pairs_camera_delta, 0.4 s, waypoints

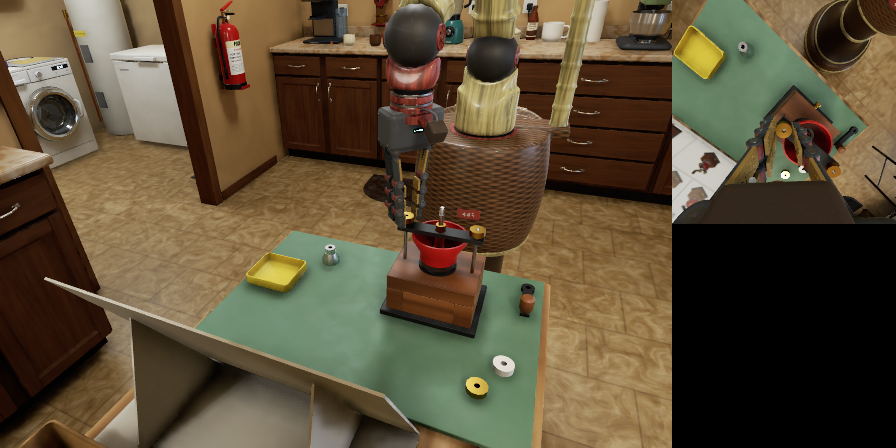R 122 -24 742, 5 86 51, 94 -21 27, 24. Camera 1399, -5 -86 -51

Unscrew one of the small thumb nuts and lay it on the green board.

position x=+0 y=+1 z=+0 rotation rx=-2.6 ry=-44.3 rz=-26.7 grip=-6
